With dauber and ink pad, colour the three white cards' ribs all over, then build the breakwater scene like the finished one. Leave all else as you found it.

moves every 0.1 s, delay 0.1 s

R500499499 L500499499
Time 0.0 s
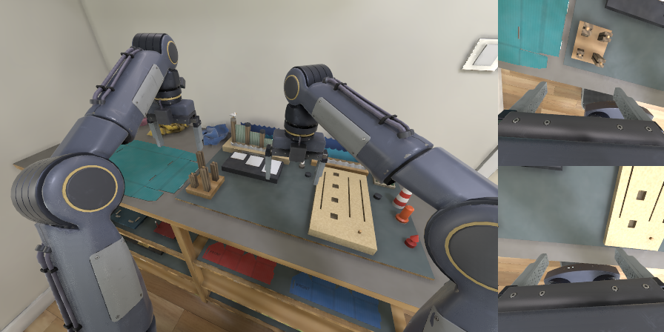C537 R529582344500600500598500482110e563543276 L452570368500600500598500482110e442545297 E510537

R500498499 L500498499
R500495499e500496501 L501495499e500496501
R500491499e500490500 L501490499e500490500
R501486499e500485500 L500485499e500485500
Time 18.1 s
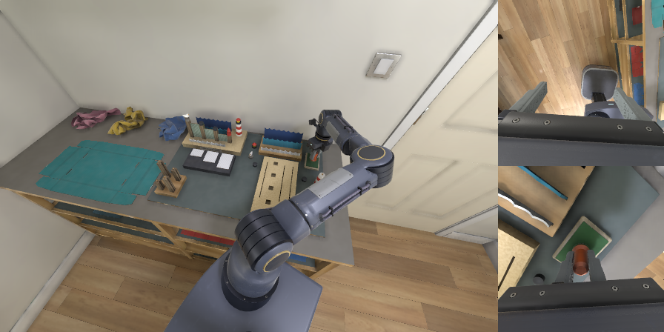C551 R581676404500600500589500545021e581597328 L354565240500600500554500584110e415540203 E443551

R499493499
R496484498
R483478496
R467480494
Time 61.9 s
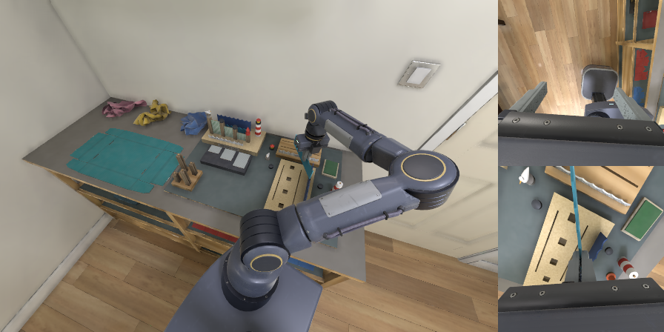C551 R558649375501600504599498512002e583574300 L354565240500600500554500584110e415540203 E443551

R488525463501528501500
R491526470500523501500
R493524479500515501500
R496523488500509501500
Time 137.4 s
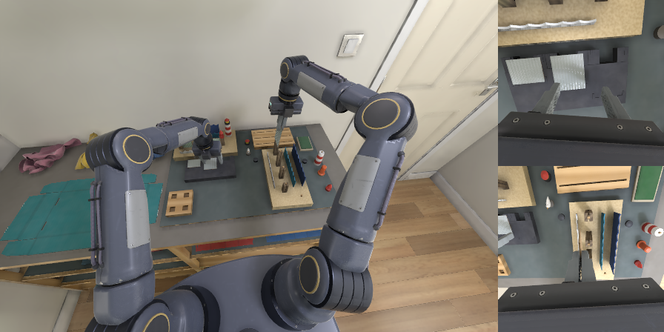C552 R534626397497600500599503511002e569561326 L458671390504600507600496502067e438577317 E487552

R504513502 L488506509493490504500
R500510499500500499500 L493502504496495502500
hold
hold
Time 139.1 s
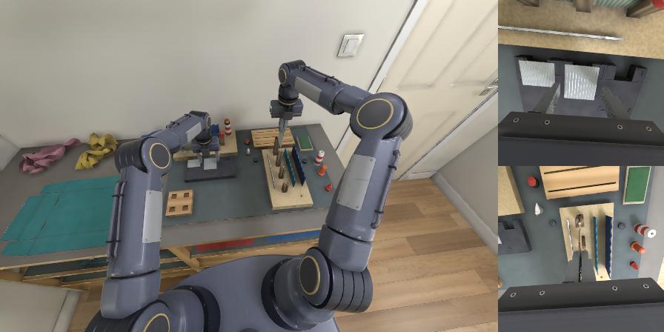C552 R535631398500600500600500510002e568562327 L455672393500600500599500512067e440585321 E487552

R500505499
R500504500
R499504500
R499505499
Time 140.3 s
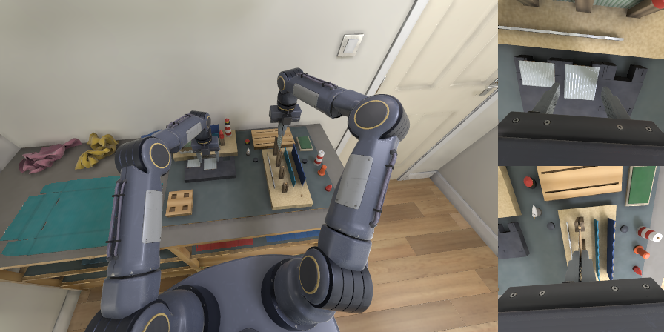C552 R535637399500600501600500510002e569564328 L455672393500600500599500512067e440585321 E487552

R499518498e503509506 L499512499
R500526499e503512508 L499515499
R500529500e502513509 L500513500
R500531499e501513509 L500508499
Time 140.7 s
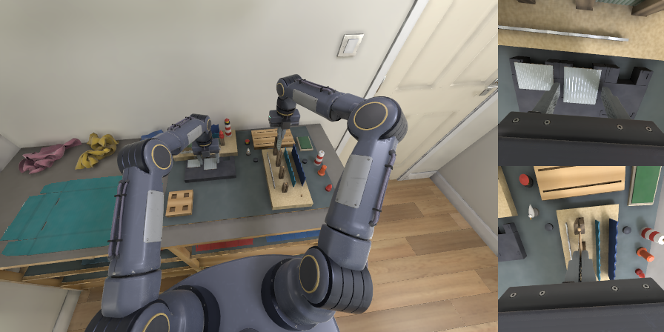C552 R535643399500600501600500509002e570567330 L455676393500600500599500512067e440587322 E487552

R500531499e500514509
R499526499e499512508
R499520499500500500510e499510507 L500502499500500500490
R499510499e499506504
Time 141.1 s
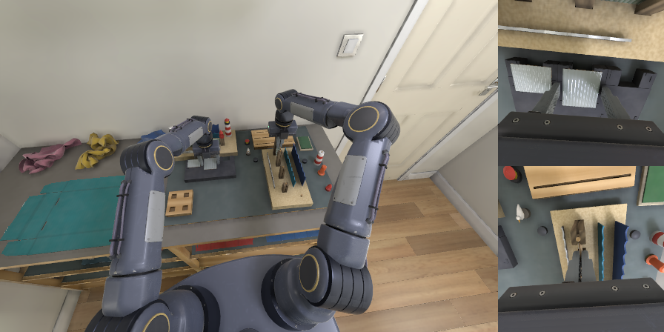C552 R535656399500600501600500510002e570571333 L455678393500600500599501512067e441588322 E487552

Re500504502
R499500499
hold
L499501498
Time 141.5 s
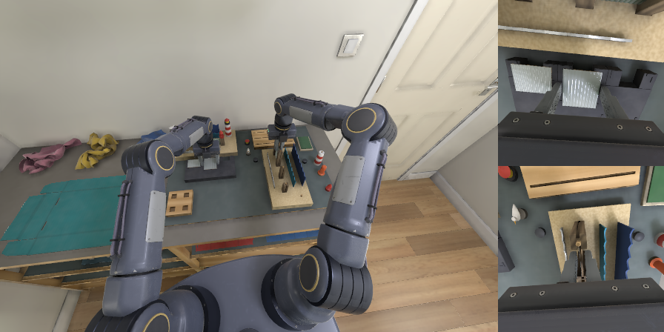C552 R535659399500600501600500510012e570573334 L455678393499600500599501512059e441589322 E487552

R500497499 L499501498500500499497
R500489499 L499501498500500500497
R499480498
R496477497500499501500
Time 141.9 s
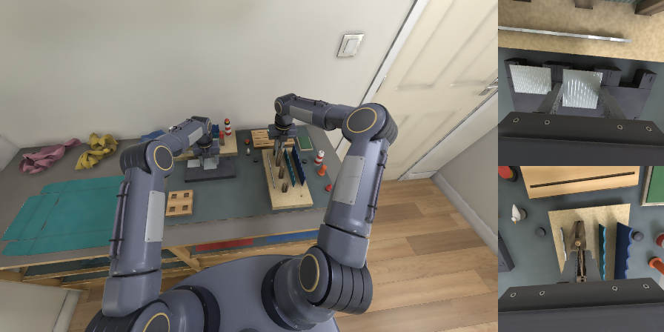C552 R535658399500600501600500510012e570572333 L455678393500600500599500512059e441588322 E487552

R494479496499498503504 L500499498
R490483495498497505500 L500492498
R487486493497495507500 L501483497501501499500
R482489490496493510500 L507477496505506498500
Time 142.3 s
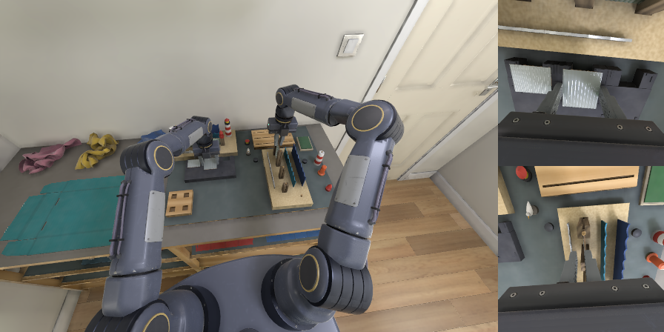C552 R533650398496600499599504512012e571569331 L455678393500600500599500512059e441588322 E487552

R479493488495492512500 L513477492509511496500
R476497486495490514500 L520481488513517494500
R473499485494489515500 L524484486516521493500
R471499484493488516500 L528487485517523493500
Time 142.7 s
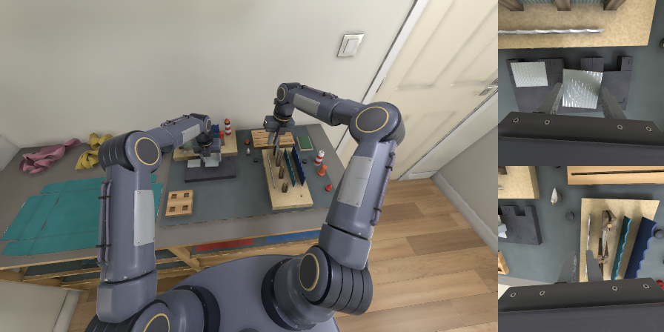C552 R524647394480598492595522523016e573571331 L460669390506599511600494497059e437575316 E487552

R471499485493489516500e506522510 L529488485518524492500
R472499484494489517500 L530489484518524492500
R473499484494489516500 L529488483518523492500
R475499485494489515500 L530488482518523492500
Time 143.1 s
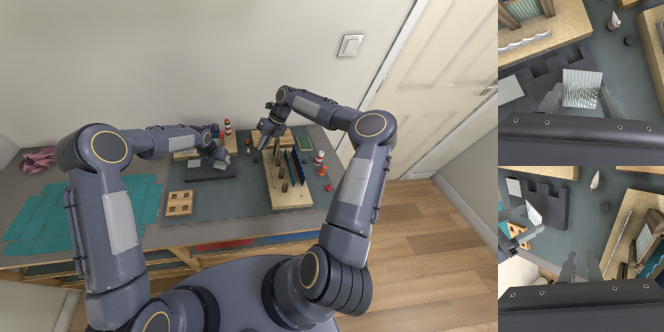C552 R512647388460589477582546535016e576579335 L472664384524592531591490461059e429565308 E487552

R476499486494490514500 L530488482518524491500
R480499488495492512500 L528489484517523492500
R482499489496493510500 L525489485515520493500
R487498491497494508500 L519491488511515495500
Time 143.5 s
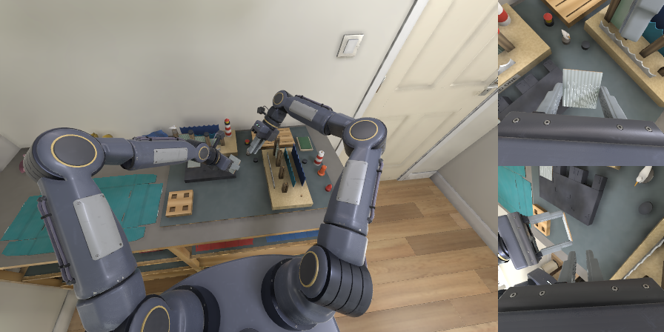C552 R503647382448577464566564541016e576587339 L485660378546579541572494431059e417566305 E487552

R490498493498496506500 L512494491508510496500
R495499496499498503500 L505497495504505498500
hold
hold
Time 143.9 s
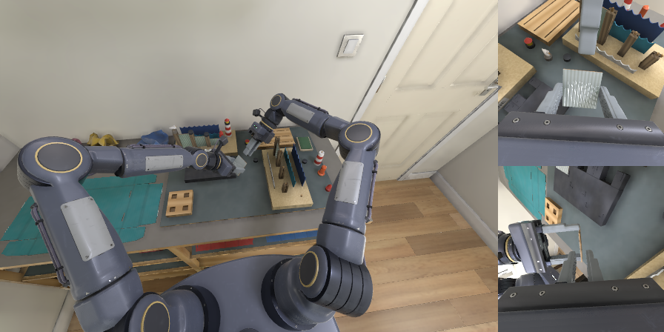C552 R499647380444571458557570542016e575590340 L491657374557571543560500420059e410571304 E487552

L500500499
hold
hold
hold
L500500499
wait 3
R496504496
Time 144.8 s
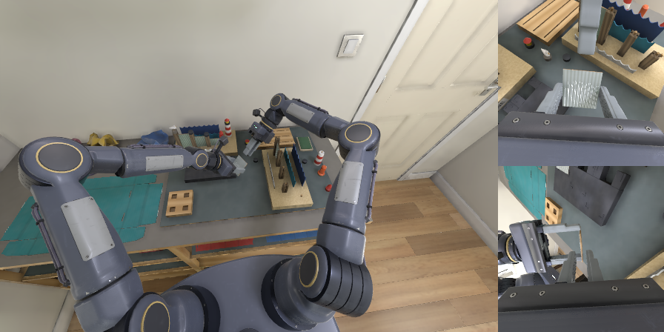C552 R499647380444571458557570542016e575590340 L491657374557571542560500420059e410571305 E487552

R491509493
R488513491
R487514490
R489513490
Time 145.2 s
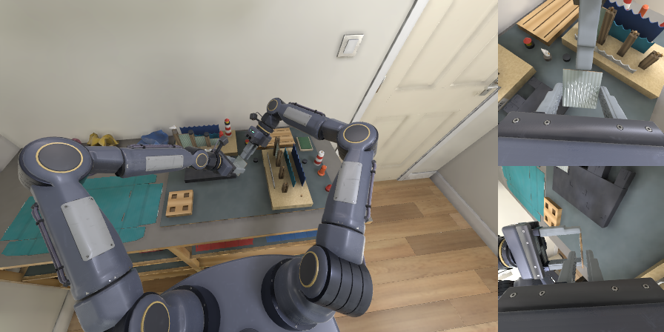C552 R494652377444571458557570542016e574592341 L491657374557571542560500420059e410571305 E487552

R491510492500500500484
R495506495
hold
hold
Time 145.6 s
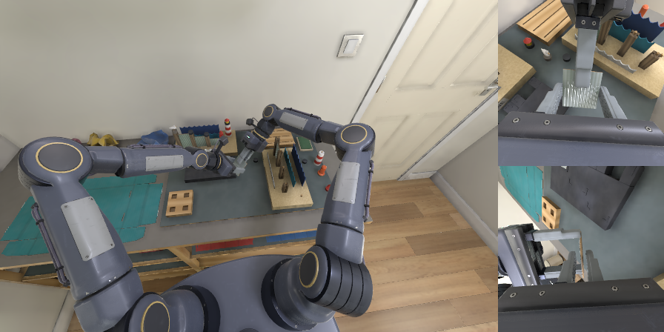C552 R492655375444571458557570542010e574593341 L491657374557571542560500420059e411571305 E487552

hold
hold
L500500499500500500511
R500499499500500500500
hold
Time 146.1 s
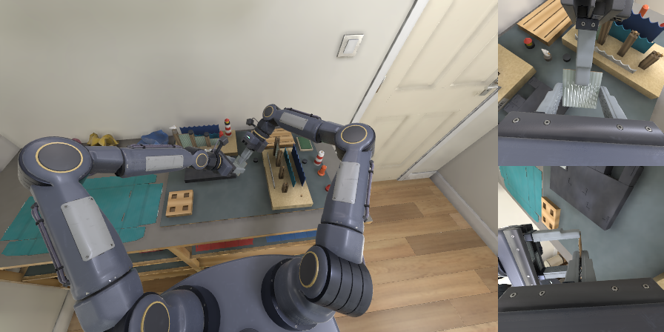C552 R492655375444571458557570542002e574593341 L491657374556571543560500420059e411571305 E487552

hold
L499498498
L494492494
R501498499501501499500 L488486491500500500497
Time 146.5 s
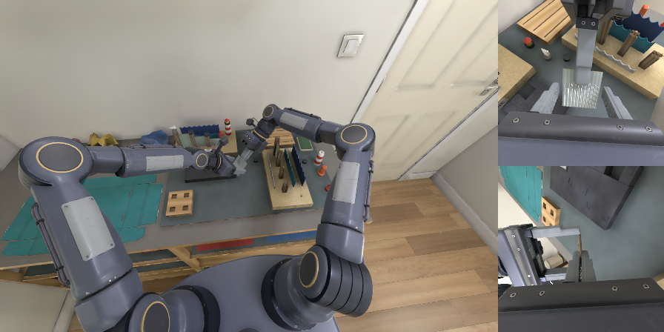C552 R492655375444571458557570542002e574593341 L491657374556571542560500420070e411571304 E487552

R508495500502503496500 L480485493497496501500
R517491501503506491500 L474491497493492502500
R531484503506511485500e511465482 L467502507489485505500
R543479504509514479500e512454474 L462512515485480507500
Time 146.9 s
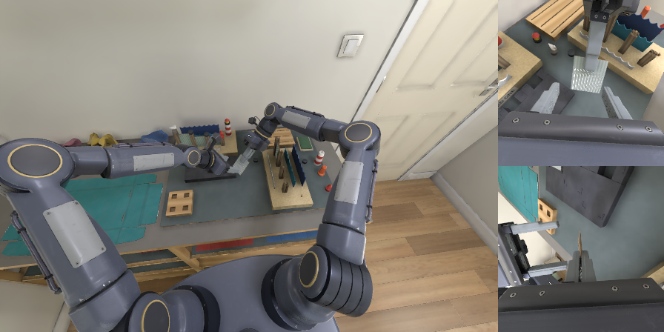C552 R496653376446575462563566541002e575588339 L483653372553574542564497423068e407566299 E487552

R552475505510517475500e508448468 L459517519483477508500e521496509
R554473505510518474500 L457519520482476508500
R554472505510518474500 L455520520481475508500
R553474505510517475500 L456519519481475508500
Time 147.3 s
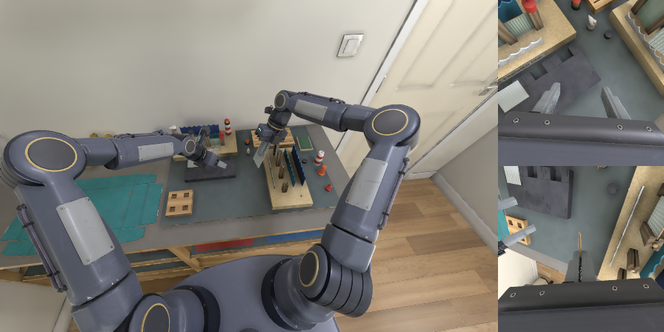C552 R516643378468593484589535530002e579567326 L466659379532587536585490449067e415564301 E487552

R545482504508514479500 L456518519481475509500
R534493502506511484500 L457518519481475509500
R520506501504507490500 L460518518482476508500
R508514500502503495500 L465515514485479507500
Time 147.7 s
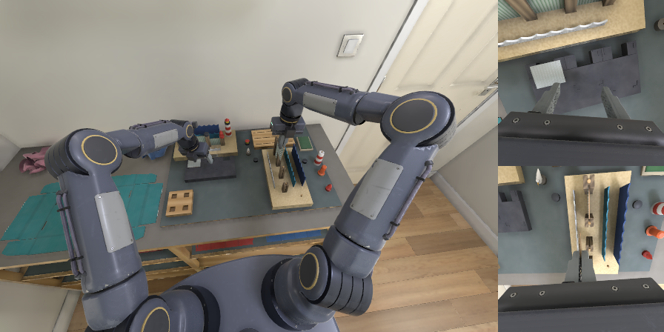C552 R535636380496600499599504512002e576555316 L448667388511598517599491486067e423572311 E487552

R502511499 L473510510489484506500
L483506506493490504500
L491503502496495502500
hold
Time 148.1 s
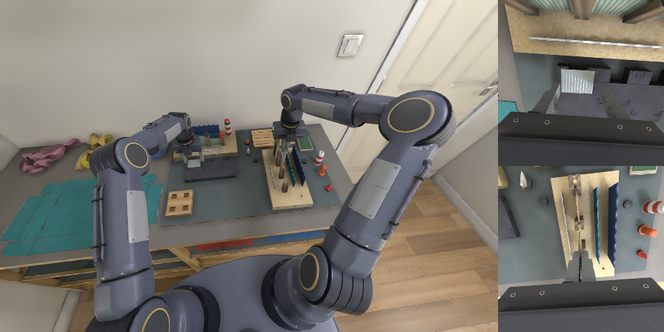C552 R537640380501600501600499509002e576555316 L436672393501600501599499511067e429585319 E487552

hold
L500499499
R499500499
R499501500501500500500
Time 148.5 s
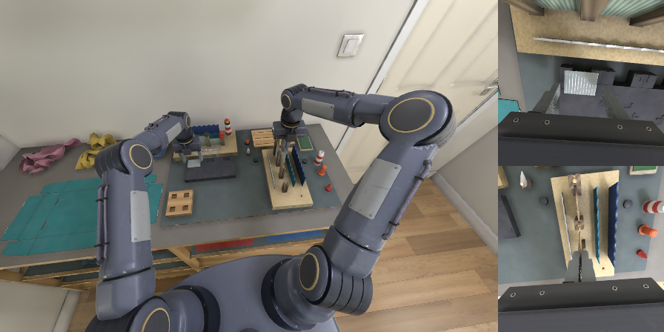C552 R537640380500600501600500509002e576555316 L435673393500600500599500512067e429586320 E487552

R499502502503500500500
R500503502
R500504501502499500500
R500504500
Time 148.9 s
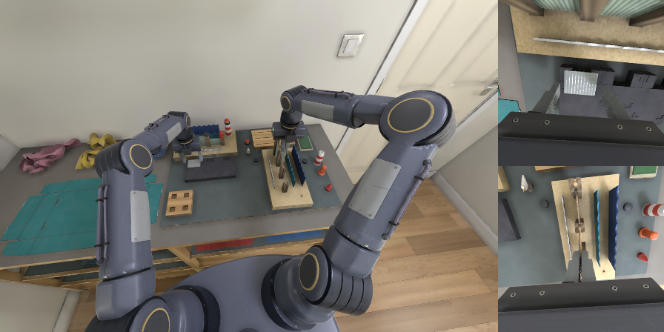C552 R537642381500600504600499510002e576555317 L435672393500600500599500512067e429586320 E487552

R500504500501500500500
R500504499
R500499499
R500499499
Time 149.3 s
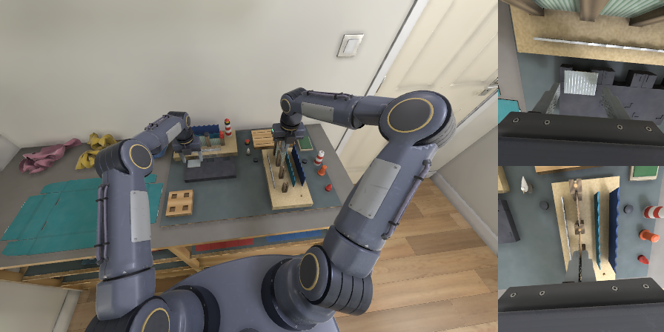C552 R537643382500600506600499510002e576555317 L435672393500600500599500512067e429586320 E487552

hold
hold
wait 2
R500499498
R500496498
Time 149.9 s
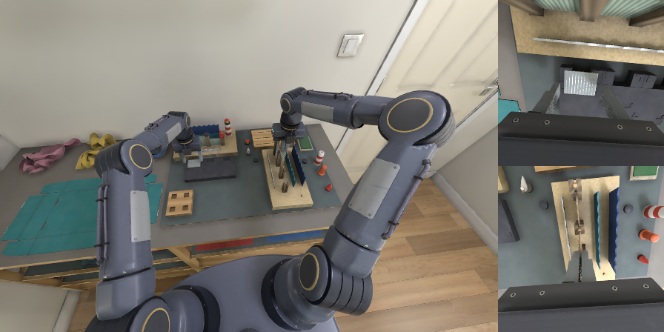C552 R537642382500600505600499510002e576555317 L435673393500600500599500512067e429586320 E487552

R500493498
R500493496
R500495495
R500497496
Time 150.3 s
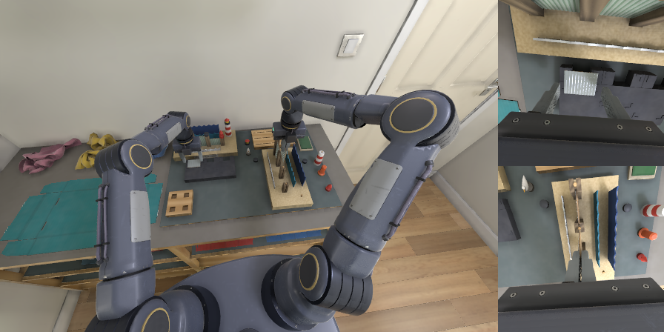C552 R537640381500600505600499510002e576554316 L435672393500600500599500512067e429586320 E487552

R500499498
hold
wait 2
R500500500498500500500
R500502501497500500500
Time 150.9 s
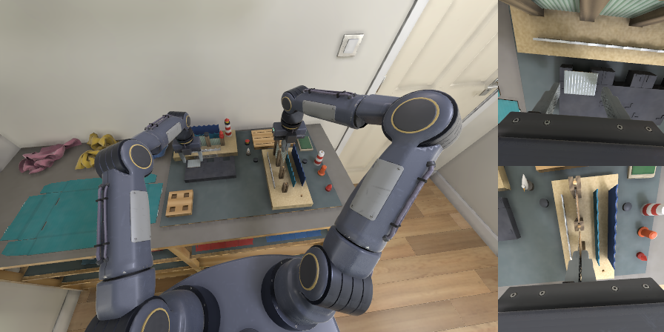C552 R537640380500600504600499510002e576554315 L435672393500600500599500512067e429586320 E487552

R499503501497500500500
R499503500497500500500
R499504500
R500505499
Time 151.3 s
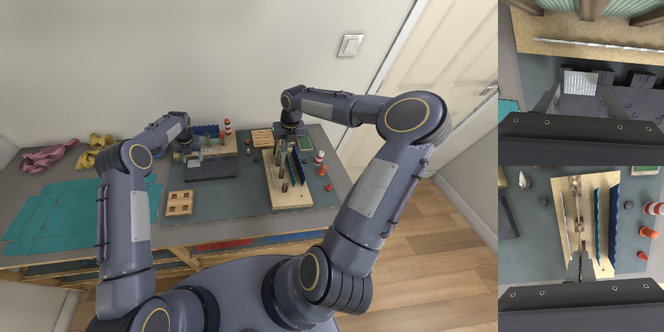C552 R537642381500600500600500510002e575556318 L435673393500600500599500512067e429586320 E487552

R500504499
R500504499
R500504499
R499504499
